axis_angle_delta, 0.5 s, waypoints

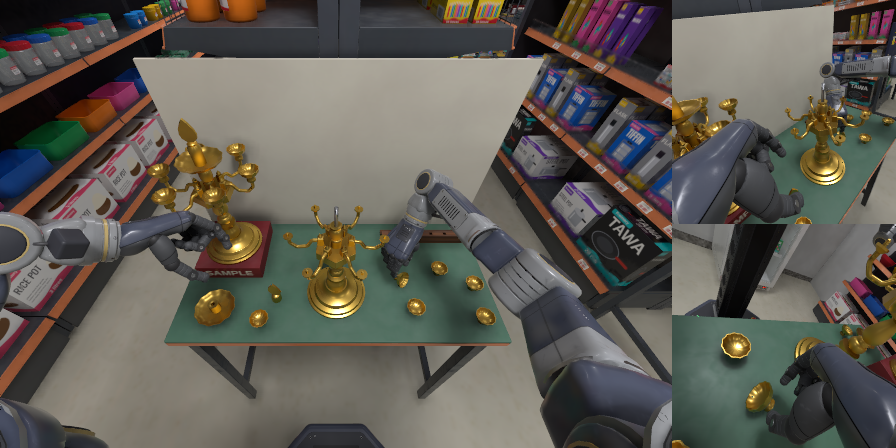R 521 -175 58, -4 -4 -100, -72 70 0, 22, tips 15 21 124, 15 72 126, 7 44 74, -10 40 66, -21 39 60. L 386 212 292, -6 -52 -85, -90 40 -18, 32, tips 15 -14 124, 15 -79 125, 6 -43 74, -10 -40 66, -21 -39 59. Base. Head 0 47. Camera 113 1 673, 68 0 -73, 0 -100 0

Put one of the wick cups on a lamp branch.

right position: 0.1 0.2 -3.6; rotation: 0.80 -0.56 -0.23 2.2; gripper: 0.9; thumb: 0.0 0.9 0.1; index: 0.0 -1.1 0.0; middle: 0.0 0.0 0.0; ring: 0.0 0.0 0.0; little: 0.0 0.0 0.0
left position: 0.0 0.0 0.0; gripper: 3.2; thumb: 0.0 0.0 0.0; index: 0.0 0.0 0.0; middle: 0.0 0.0 -0.1; little: 0.0 0.0 -0.1
base: 0.0 0.0 0.0
